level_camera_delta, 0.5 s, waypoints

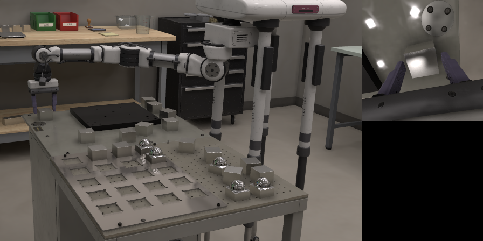R -531 578 2003, 2 100 -1, -89 2 -46, 66. Base. Camera 619, 1 29 96, 100 -4 0

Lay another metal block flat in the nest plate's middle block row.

R500515500500500500475 B500500500
